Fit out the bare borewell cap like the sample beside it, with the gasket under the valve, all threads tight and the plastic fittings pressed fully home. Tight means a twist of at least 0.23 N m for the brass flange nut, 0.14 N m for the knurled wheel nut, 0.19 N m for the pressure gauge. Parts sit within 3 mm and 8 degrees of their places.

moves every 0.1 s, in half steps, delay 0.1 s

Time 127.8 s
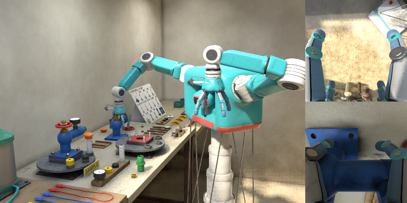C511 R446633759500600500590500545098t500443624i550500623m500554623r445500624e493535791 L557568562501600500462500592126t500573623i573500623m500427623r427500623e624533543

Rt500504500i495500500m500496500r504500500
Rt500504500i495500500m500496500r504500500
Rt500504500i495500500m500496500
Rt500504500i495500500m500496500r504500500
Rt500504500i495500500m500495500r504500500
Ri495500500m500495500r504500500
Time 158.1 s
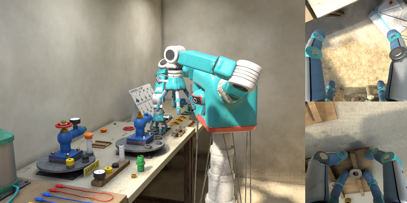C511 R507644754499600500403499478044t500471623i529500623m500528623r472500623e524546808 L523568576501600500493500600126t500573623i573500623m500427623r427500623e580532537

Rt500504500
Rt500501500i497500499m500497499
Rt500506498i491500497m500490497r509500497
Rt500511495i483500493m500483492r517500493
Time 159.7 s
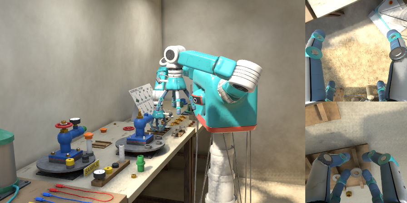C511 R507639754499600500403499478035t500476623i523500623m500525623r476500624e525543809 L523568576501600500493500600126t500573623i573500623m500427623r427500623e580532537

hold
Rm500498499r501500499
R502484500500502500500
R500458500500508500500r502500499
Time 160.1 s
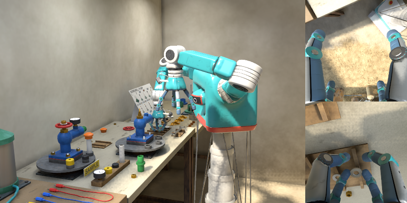C511 R507639754499600500403499478034t500477623i523500623m500524623r476500623e525543809 L523568576501600500493500600126t500573623i573500623m500427623r427500623e580532537

R498430499502520500500m500498500
R497408497501534498500
R478408485501546496500
R449426469501556496500
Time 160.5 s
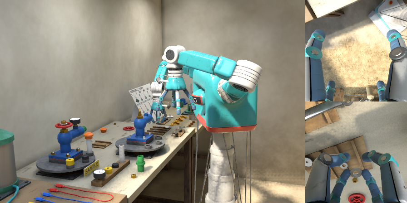C511 R506623754500600501400500496034t500477623i523500623m500524623r476500623e530536811 L523568576501600500493500600126t500573623i573500623m500427623r427500623e580532537

R424450453501564496500e450478451
R409470442503570497500e434488434
R404484438503576497500r503500500e430500425
R406494437503578497500e432508420
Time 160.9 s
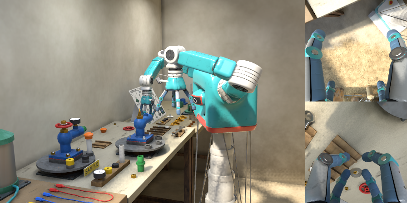C511 R489614743503600502410502544034t500477623i523500623m500523623r476500623e521531802 L523568576501600500493500600126t500573623i573500623m500427623r427500623e580533537

R414500435505578497500m500498499
R420500427505580497500
R428498417506580499500
R438498408508580498500
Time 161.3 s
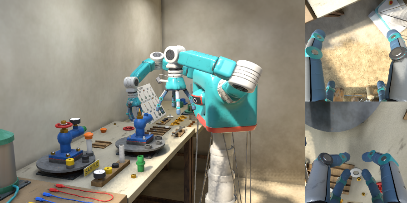C511 R470614728508600502451502587034t500477623i523500623m500523623r477500624e507534783 L523568576500600500493500600126t500573623i573500623m500427623r427500623e580533537

R448498400508580498500
R459500395508576500500r502500499
R470500388508572500500
R480500381508568500500
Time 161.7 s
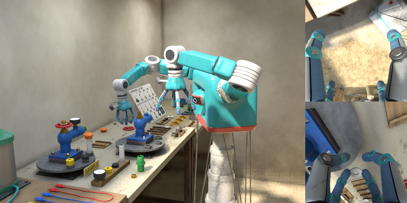C511 R459615703512599503513495599034t500477623i523500623m500523623r477500623e498540753 L523568576501600500493500600126t500573623i573500623m500427623r427500623e580533537

R489506383508560498500
R496516387508548498500
R507526412504530501500
R517532446500514502500r503500499
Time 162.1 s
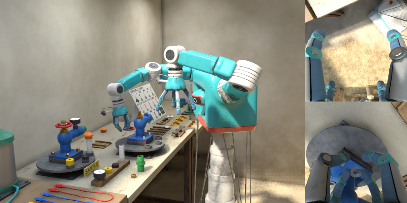C511 R458618681514599504545490589034t500477623i523500623m500523623r477500623e500547732 L522568576501600500493500600126t500573623i573500623m500427623r427500623e580533537

R517528477
R511514493
Rm500497500
hold
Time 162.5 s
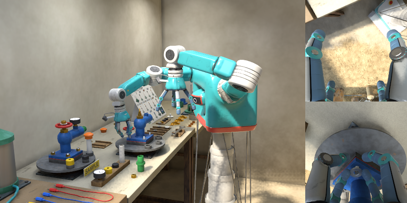C511 R461623676514599503548491587034t500477623i523500623m500523623r477500623e501551725 L522568576501600500493500600126t500573623i573500623m500427623r427500623e580533537

hold
R500496502
Rr502500498
R500496502m500498499
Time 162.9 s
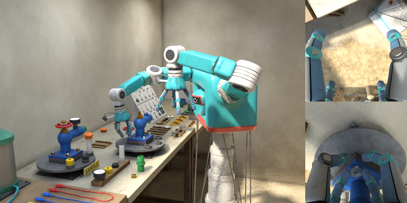C511 R461622676514599503548491587033t500477623i523500623m500523624r477500623e501551726 L523568576501600500493500600126t500573623i573500623m500427623r427500623e580533537

hold
hold
R502496501m500498499r502500500
hold
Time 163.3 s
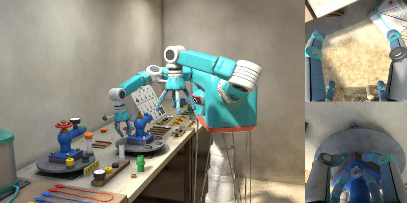C511 R461622676514599503548491587033t500477623i523500623m500523623r477500622e501551726 L523568576501600500493500600126t500573623i573500623m500427623r427500623e580533537

Rr503500500
Rm500498499r503500500
hold
R505500503
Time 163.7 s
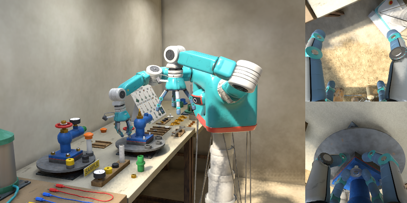C511 R461622676514599503548491587033t500477623i523500623m500523623r477500623e501551726 L523568576501600500493500600126t500573623i573500623m500427623r427500623e580533537

R510502506
R512502505m500498499
R511502503e497492505
R509504504e499490502
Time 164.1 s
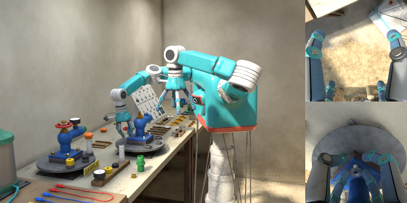C511 R462623677514599503548491587033t500477623i523500623m500523623r477500623e500550728 L523568576501600500493500600126t500573623i573500623m500427623r427500623e580533537

R507506502e498498499
R502508501r503500499e498510500
R502506500e498512499
R502502500m500499500r501500500e500504500
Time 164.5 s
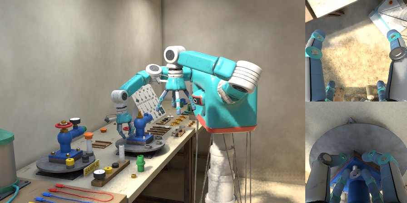C511 R463625678514599503548491587032t500477623i523500623m500522622r478500623e500550729 L523568576501600500493500600126t500573623i573500623m500427623r427500623e580533537

Rm500501500r499500500e499502496
Rm500502501r498500501
hold
hold
R502494500r499500500
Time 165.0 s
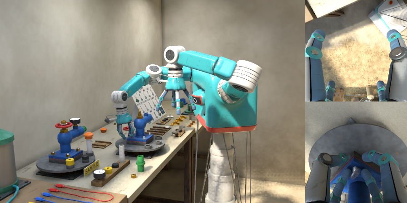C511 R463626678514599503548491587033t500477623i523500623m500523623r477500623e500550728 L522568576501600500493500600126t500573623i573500623m500427623r427500623e580533537

R502492500
R501488498
R502486493
R502484491
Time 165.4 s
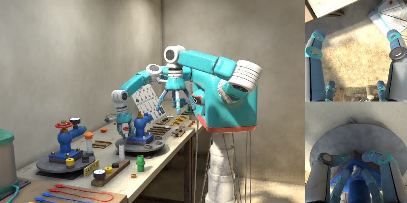C511 R463625677514599503548491587033t500477623i523500623m500523623r477500623e500550728 L523568576501600500493500600126t500573623i573500623m500427623r427500623e580533537

R504484491
R504488491
R505494488
R505498486
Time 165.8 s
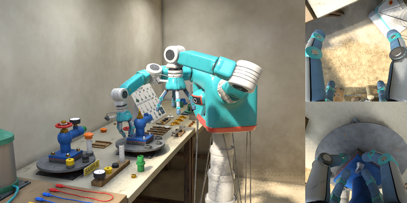C511 R464622675514599503548491587033t500477623i523500623m500523623r477500623e501548727 L523568576501600500493500600126t500573623i573500623m500427623r427500623e580533537

R505498488
R504498491
R504498491
R504500491
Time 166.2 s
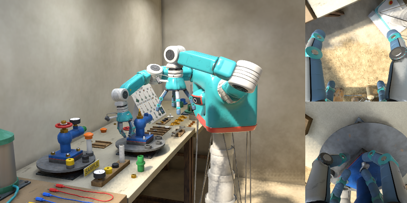C511 R464622673514599503548491587033t500477623i523500623m500523623r477500623e501549725 L523568576501600500493500600126t500573623i573500623m500427623r427500623e580533537

R504500491
hold
R502498500
hold
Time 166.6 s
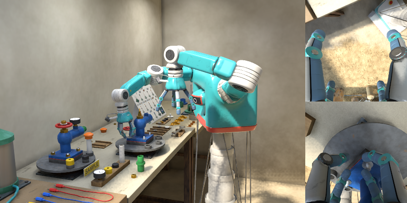C511 R465623671514599503548491587033t500477623i523500623m500523623r477500623e502550723 L523568576501600500493500600126t500573623i573500623m500427623r427500623e580533537

hold
R484474496t500496500i504500500m500504500r496500500
R467450492t500495500i506500500m500505500r495500500
R467436494i505500500m500505500r495500500
R476440504502502501500
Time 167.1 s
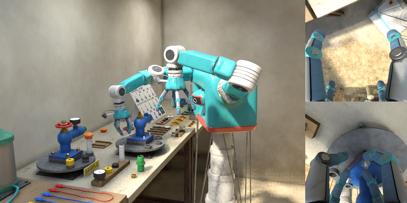C511 R460616670514599503548491587040t500473623i527500623m500526623r474500623e503550719 L523568576501600500493500600126t500573623i573500623m500427623r427500623e580533537

R487460532502504501500
R499486560500504502500
R501500586499506502500
R506508608500508502500
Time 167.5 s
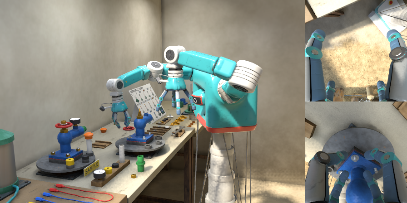C511 R458610679513599504550491586044t500472623i528500623m500529623r471500623e502545725 L522568576501600500493500600126t500573623i573500623m500427623r427500623e580533537

R508516622500510502500
R507520626500512502500e499474618
R508520630501514504500e507474610
R509520628501514504500
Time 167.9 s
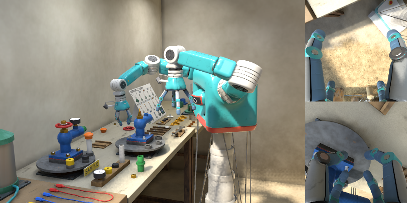C511 R458614705511599503557492581044t500472623i529500623m500529623r471500623e499538751 L522568576501600500493500600126t500573623i573500623m500427623r427500623e580533537

R515520624501512504500
R523522624501512504500
R533522622501514504500
R542520619499516502500
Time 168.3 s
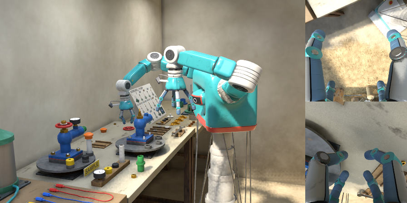C511 R462619732508600502565493575044t500472623i529500623m500529623r471500623e503534774 L522568576501600500493500600126t500573623i573500623m500427623r427500623e580533537

R552520615499514502500
R563522612501514504500
R570520606501514504500e566488580
R575520601501514504500e573488577
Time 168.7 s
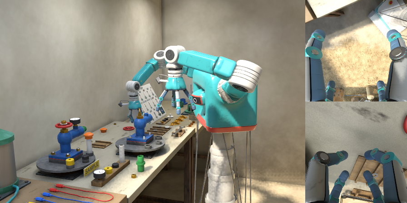C511 R474624757505600501574496568044t500472623i529500623m500529623r471500623e515533795 L523568576501600500493500600126t500573623i573500623m500427623r427500623e580533537

R578520598500512502500e581496577
R583522599500510502500e586502571
R580524597499510502500e593512567
R578526596499510502500e595516559
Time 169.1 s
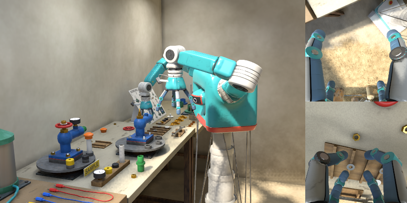C511 R493630781503600500580498560044t500472623i529500623m500529623r471500623e537532815 L523568576501600500493500600126t500573623i573500623m500427623r427500623e580532537

R569528586500508502500e583516545
R551528562
R530524536
R512512516
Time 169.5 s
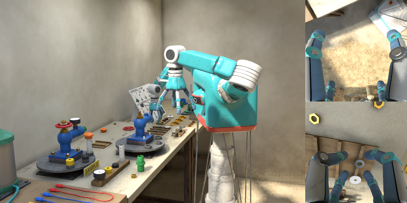C511 R504636794502600500582499557044t500472623i529500623m500529623r471500623e549535821 L523568576500600500493500600126t500573623i573500623m500427623r427500623e580532537

hold
hold
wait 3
R500498498
hold
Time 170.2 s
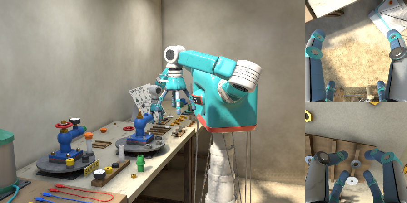C511 R504637795502600500582498557044t500472623i529500623m500529623r471500623e550535822 L523568576501600500493500600126t500573623i573500623m500427623r427500623e580532537

hold
hold
R504518499
R504538499
R504538499e483520498
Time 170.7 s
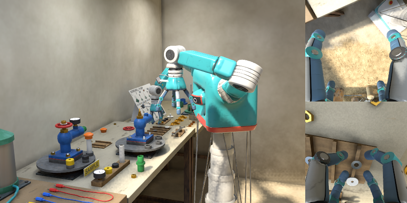C511 R504638795502600500582499557044t500472623i529500623m500529623r471500623e549536822 L523568576500600500493500600126t500573623i573500623m500427623r427500623e580532537

R502524500
R502510500
hold
hold
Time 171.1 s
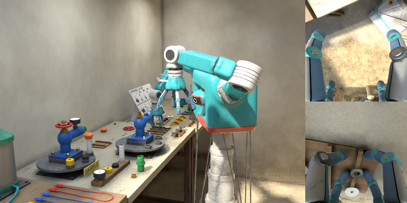C511 R505645795502600500582499557044t500472623i529500623m500529623r471500623e546539821 L523568576501600500493500600126t500573623i573500623m500427623r427500623e580533537

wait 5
R500496502
R501494504
hold
hold
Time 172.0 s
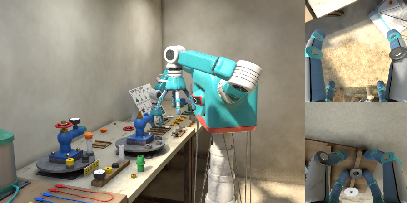C511 R505644795502600500582498557044t500472623i529500623m500529623r471500623e546539821 L523568576501600500493500600126t500573623i573500623m500427623r427500623e580533537

R500498500
hold
Rt500504500i496500500m500495500r505500500
Rt500505500i495500500
Rm500495500r505500500
Rt500504499i494500498m500494498r506500498
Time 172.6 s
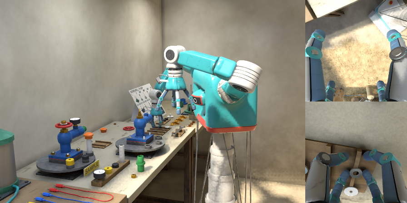C511 R505644795502600500582498557037t500475623i525500623m500525623r475500623e547539821 L523568576501600500493500600126t500573623i573500623m500427623r427500623e580533537

Rt500509496i487500494m500486494r514500494
Rt500500501i499500500m500499500r501500500
Rt500498501i503500502
R500492500
